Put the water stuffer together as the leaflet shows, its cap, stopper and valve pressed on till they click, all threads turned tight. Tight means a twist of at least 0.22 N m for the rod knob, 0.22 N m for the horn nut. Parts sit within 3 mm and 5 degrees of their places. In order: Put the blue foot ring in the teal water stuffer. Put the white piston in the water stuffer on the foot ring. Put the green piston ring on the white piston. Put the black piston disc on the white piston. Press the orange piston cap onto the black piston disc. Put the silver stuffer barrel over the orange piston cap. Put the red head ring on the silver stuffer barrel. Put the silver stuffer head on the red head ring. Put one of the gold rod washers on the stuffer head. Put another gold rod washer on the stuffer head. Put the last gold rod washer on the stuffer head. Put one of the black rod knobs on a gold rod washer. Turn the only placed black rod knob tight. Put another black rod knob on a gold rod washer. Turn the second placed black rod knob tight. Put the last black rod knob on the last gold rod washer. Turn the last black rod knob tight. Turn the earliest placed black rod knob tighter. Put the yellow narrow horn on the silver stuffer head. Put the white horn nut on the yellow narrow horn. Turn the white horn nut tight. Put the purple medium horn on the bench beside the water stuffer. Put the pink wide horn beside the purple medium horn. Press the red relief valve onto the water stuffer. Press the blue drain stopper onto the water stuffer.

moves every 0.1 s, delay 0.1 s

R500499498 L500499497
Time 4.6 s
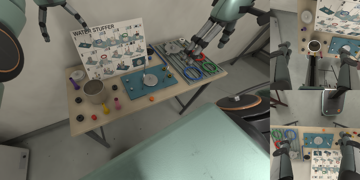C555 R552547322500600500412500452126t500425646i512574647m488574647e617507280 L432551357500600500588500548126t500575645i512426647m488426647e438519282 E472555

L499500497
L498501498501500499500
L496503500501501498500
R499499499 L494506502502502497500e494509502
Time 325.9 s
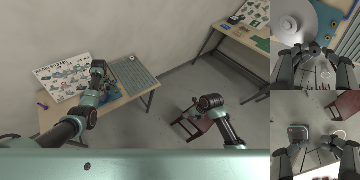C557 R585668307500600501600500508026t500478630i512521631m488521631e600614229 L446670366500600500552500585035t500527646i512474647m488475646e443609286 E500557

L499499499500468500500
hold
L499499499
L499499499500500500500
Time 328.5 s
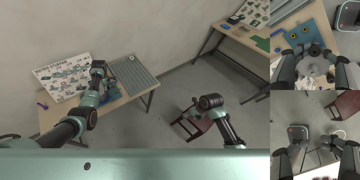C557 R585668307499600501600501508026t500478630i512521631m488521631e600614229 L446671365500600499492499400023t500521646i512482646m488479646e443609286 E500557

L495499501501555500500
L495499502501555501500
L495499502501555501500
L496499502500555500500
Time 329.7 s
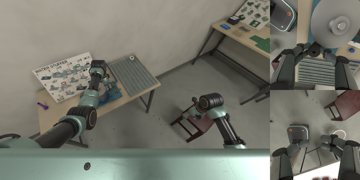C557 R585667307500600501600500508026t500478630i512521631m488521631e600614229 L445671366500600500446500584023t500520645i512481646m488478646e443609287 E500557

L501499500500521500500
L501498500501508500500
hold
hold
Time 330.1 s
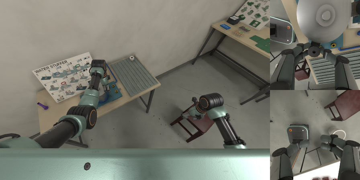C557 R585667307500600501600500508026t500478630i512521631m488521631e600614229 L445671366500600499478500598023t500520645i512481646m488478646e443609287 E500557

L500499499500495500500t500489496i500508497m500509497
L500499499500488500500t500496499i500503499m500503499
L500499499500475500500t500501500i500499500m500499500
L500499499501463500500t500502500i500498500m500498500
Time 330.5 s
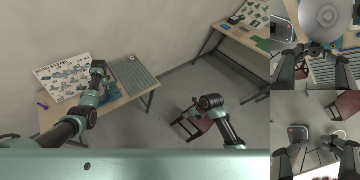C557 R585667307500600501600500508026t500478630i512521631m488521631e600614229 L445671366499600499470501596024t500520645i512481646m488478646e443609287 E500557

L500499499501453500500t500503500i500497500m500497500
L500499499500447500500t500504500i500496500m500497500
L499499499500445500500t500505500i500495500m500497500
L499499499500443500500i500496500m500500499
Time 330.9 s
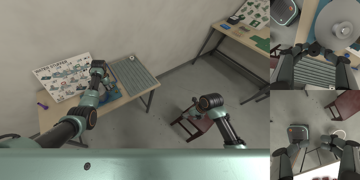C557 R585667307500600501600500508026t500478630i512521631m488521631e600614229 L445671366500600500419500558031t500524646i512477647m488474647e443609287 E500557

L499499499500444500500i500498500m500501500
L499499498500444500500
L499499498500445500500
L499499498500445500500
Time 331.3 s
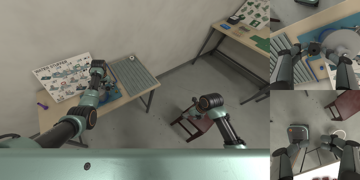C557 R585668307500600501600500508026t500478630i512521631m488521631e600614229 L445671366500600499403500478036t500527646i512474647m488474646e443609286 E500557

L500499498500445500500
L500499498500444500500
L500499499500444500500
L500499499500445500500
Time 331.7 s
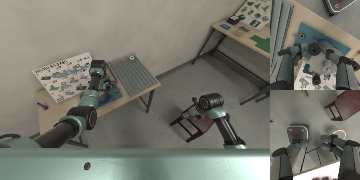C557 R585668307500600501600500508026t500478630i512521631m488521631e600614229 L445671366500600499451500413036t500527646i512474647m488474647e443609286 E500557

L500499499500445500500
L500499499500444500500
L500499499500444501500
L500499499500445501500
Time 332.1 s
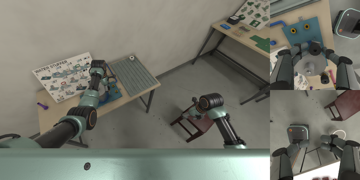C557 R585668307500600501600500508026t500478630i512521631m488521631e600614229 L445671366500600499531499405036t500527646i512474647m488474647e443609286 E500557

L500499499500445500500
L500499499501444500500
L499499499501445500500
L499499499500444500500
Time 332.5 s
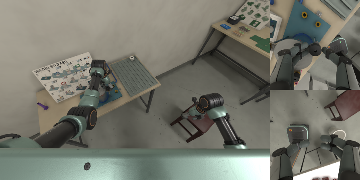C557 R585668307500600501600500508026t500478630i512521631m488521631e600614229 L446671366500600500591500458036t500527646i512474647m488474647e443609286 E500557

L499499500500444500500
L499499500500445500500
L499499499500445500500
L499499499500445500500
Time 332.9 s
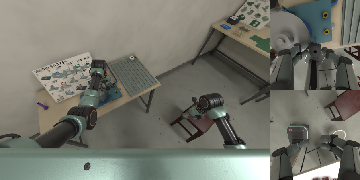C557 R585668307500600501600500508026t500478630i512521631m488521631e600614229 L446671366500600500592500539036t500527646i512474647m488474647e443609286 E500557

L499499499500445500500
L499499499500450500500
L499499499500469500500
L499499499500489500500
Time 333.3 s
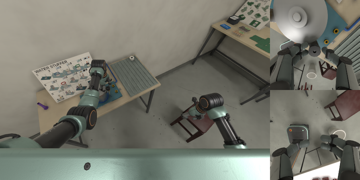C557 R585667307500600501600500508026t500478630i512521631m488521631e600614229 L445671366500600500536500593036t500527646i512474647m488474647e443609286 E500557

hold
L500499499
L500499499500501500500t500495500i500504500m500504500
L500499499500503500500i500505500m500505500
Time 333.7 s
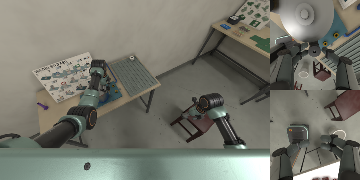C557 R585668307500600501600500508026t500478630i512521631m488521631e600614229 L445671366500600500526500596036t500527646i512474647m488474647e443609286 E500557

L499499499500506500500t500495500i500505500m500505500
L499499499500508500500t500495500i500505500m500505500
L499499499500513500500t500499500i500505500m500500499
L500499499500529500500i500505500m500499500
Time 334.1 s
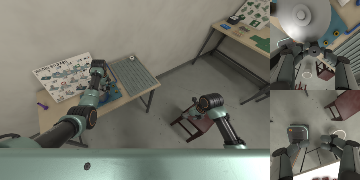C557 R585668307500600501600500508026t500478630i512521631m488521631e600614229 L445671366500600499536501593026t500522646i512480647m488478647e443609287 E500557

L500500498500546500500t500497499i500501499m500502499
L500500498500553500500t500491497i500504498m500507498
L500499498500555499500t500486495i500507497m500510497
L500499497500555499500t500484494i500509497m500511497
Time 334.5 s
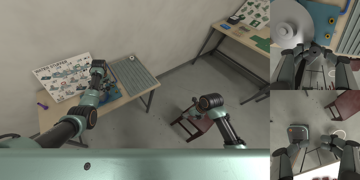C557 R585668307500600501600500508026t500478630i512521631m488521631e600614228 L446671366500600500586501551025t500522646i512482646m488479646e443609287 E500557

L499499497500556500500t500484494i500509497
L499499496500556500500
L498499496500555500500
L497499497500555500500
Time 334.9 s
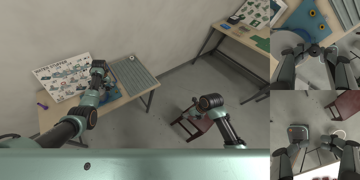C557 R585668307499600501600500508026t500478630i512521631m488521631e600614228 L446671366500600500596500471023t500521645i512482646m488479646e443609286 E500557

L497499497500556500500
L496499497500556500500
L495499497500555500500
L495499498500555500500
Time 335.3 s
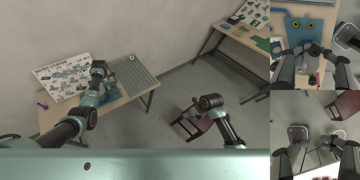C557 R585668307499600501600501508026t500478630i512521631m488521631e600614228 L446671366500600500533500406023t500521645i512482646m488479646e443610286 E500557

L495499499500555500500
L494499499500555500500
L494499500500556500500
L495499501500556500500
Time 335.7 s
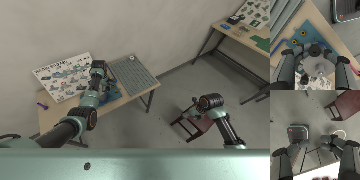C557 R585668307499600501600501508026t500478630i512521631m488521631e600614229 L446671365501600500462500407023t500521645i512482646m488479646e443610286 E500557

L495499501501555500500
L495499502501555500500
L496499502501555501500
L496499502501556501500
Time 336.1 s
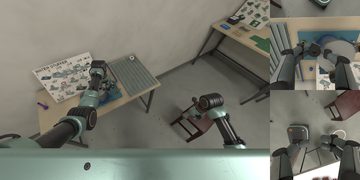C557 R585668308500600501600500508026t500478630i512521631m488521631e600614229 L446671366500600499406500466023t500521645i512482646m488479646e443610286 E500557

L497499503500555500500
L498499503500556500500
L498499503501556500500
L499499502501555500500
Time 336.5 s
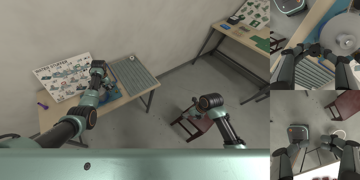C557 R585668308500600501600500508026t500478630i512521631m488521631e600614229 L445671366500600499411500546023t500520645i512481646m488479646e443609287 E500557

L500499502501554500500t500486495i500510497m500512496
L500499501500546500500
L500499501500538500500
L500499500501521500500
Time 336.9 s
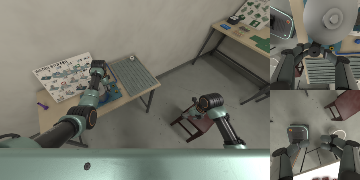C557 R585667307500600501600500508026t500478630i512521631m488521631e600614229 L445671366500600499465501594023t500520645i512481646m488479646e443609287 E500557

L500499500501508500500
hold
hold
L500499500500495500500t500489497i500508498m500510498
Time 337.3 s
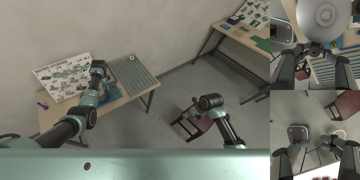C557 R585667307500600501600500508026t500478630i512521631m488521631e600614229 L445671366500600499478500598023t500520645i512481646m488479646e443609287 E500557

L500499500500488500500t500496499i500503499m500503499
L500499500501476500500t500501500i500499500m500499500
L500499499501463500500t500502500i500498500m500498500
L500499499500453500500t500504500i500497500m500498500
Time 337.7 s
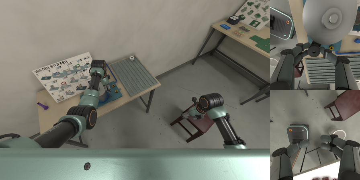C557 R585667307500600501600500508026t500478630i512521631m488521631e600614229 L445671366500600500454500589026t500521646i512480646m488476647e443609287 E500557

L500499499500446500500t500504500i500497500m500497500
L499499499500445500500i500497500
L499499499500444500500m500500499
L499499498500444500500t500501500i500498500m500501500
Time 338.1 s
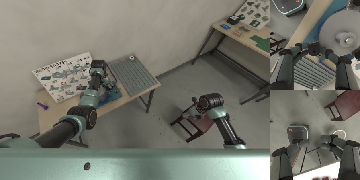C557 R585668307500600501600500508026t500478630i512521631m488521631e600614229 L445671366500600499405500530033t500525646i512476647m488473647e443609286 E500557

L499499498500445500500t500501500m500501500
L499499498500445500500
L499499498500445500500
L500499498500445500500
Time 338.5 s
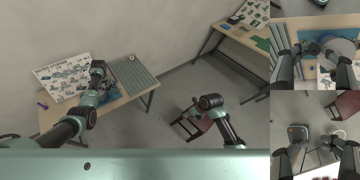C557 R585667307500600501600500508026t500478630i512521631m488521631e600614229 L445671366500600500413500450035t500526646i512475647m488474646e443609286 E500557

L500499498500444500500
L500499499500445500500t500501500
L500500499500444500500
L500499499500445500500
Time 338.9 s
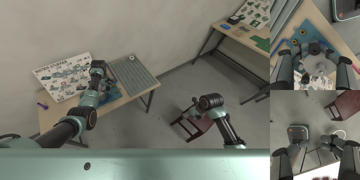C557 R585668307500600501600500508026t500478630i512521631m488521631e600614229 L445671366500600500479500402035t500527646i512475647m488474646e443609286 E500557

L500499499500445500500
L500499499500445500500
L500499499500444501500
L500499499500444501500
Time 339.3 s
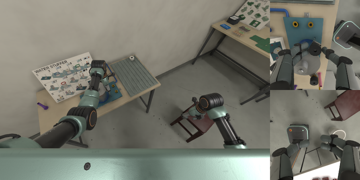C557 R585668307500600501600500508026t500478630i512521631m488521631e600614229 L446671366500600500558500419036t500527646i512475647m488474646e443609286 E500557

L500499499500447500500
L500499499500456500500
L499499499500470500500
L499499499501484500500
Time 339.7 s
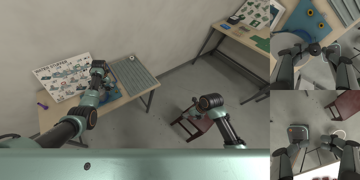C557 R585668307500600501600500508026t500478630i512521631m488521631e600614229 L446671366500600499597500476036t500527646i512475647m488474646e443609286 E500557

hold
hold
hold
L500499499500503500500t500495500i500505500m500505500
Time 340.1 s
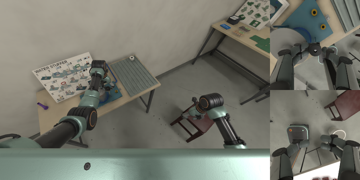C557 R585667307500600501600500508026t500478630i512521631m488521631e600614229 L446671366500600500599500485036t500527646i512475647m488474646e443609286 E500557

L500499499500506500500
L499499499500508500500t500495500i500505500m500505500
L499499499500513500500t500500499i500505500m500505500
L499499499500529500500i500505500m500501500
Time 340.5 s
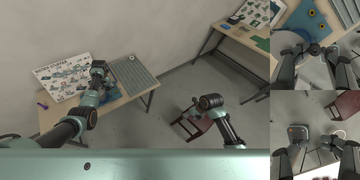C557 R585668307500600501600500508026t500478630i512521631m488521631e600614229 L446671366500600500597500475027t500524646i512480647m488479647e444609286 E500557

L498499498500546500500i500505500m500499500
L498499498500553499500t500497499i500501499m500502499
L499500498500555499500t500491498i500505498m500506498
L500500498500555500500t500486496i500511496m500510497
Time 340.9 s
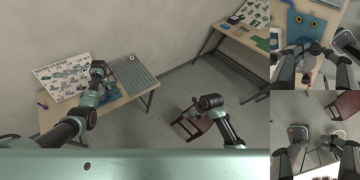C557 R585667307500600501600500508026t500478630i512521631m488521631e600614229 L446671366500600500560500420027t500525645i512480647m488480646e443609286 E500557

L499499498500555500500t500486496i500512496m500510497
L498499499500555500500t500492498i500509497m500507498
L498499499500553500500
L498499499500545500500
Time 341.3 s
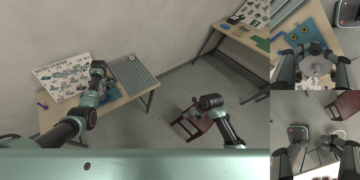C557 R585668307499600501600500508026t500478630i512521631m488521631e600614229 L445671366500600500482500402024t500523645i512481647m488481646e443609286 E500557

L498499498500535500500t500490497i500510497m500508498
L498499498500531500500t500489496i500512496m500509497
L498499499500530500500t500488496i500513496m500511497
L498499499500530500500
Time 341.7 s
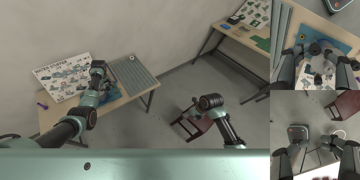C557 R585668307499600501600500508026t500478630i512521631m488521631e600614228 L445671366500600500435500424024t500522645i512481647m488481646e443609286 E500557

L498499499500530500500
L497499499500529500500i500513495
L497499499500530500500
L497499499500529500500
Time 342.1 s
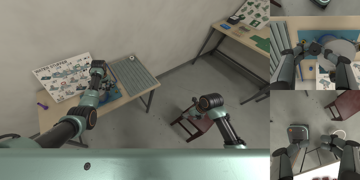C557 R585668307499600501600500508026t500478630i512521631m488521631e600614229 L445671366500600499408500460024t500522645i512481647m488481646e443609286 E500557

L497499499500528500500
L497499499500522500500
L497499499501514500500
L497499499501511500500
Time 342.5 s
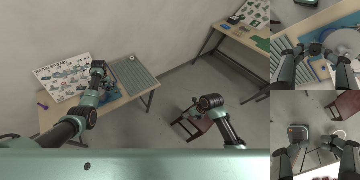C557 R585668307499600501600500508026t500478630i512521631m488521631e600614229 L445671366500600499400500494024t500522645i512481647m488481646e443609286 E500557

L497499499500510500500
L497499499500510501500
L497499499500510501500
L497499499500510500500
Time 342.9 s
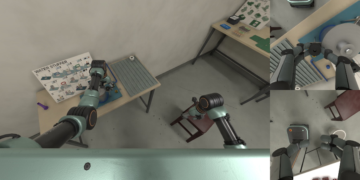C557 R585668307499600501600500508026t500478630i512521631m488521631e600614229 L445671366500600500400500509024t500522645i512481647m488481646e443609286 E500557

L497499499500510500500
L497499499500511500500
L497499499500510500500
L497499499500510500500
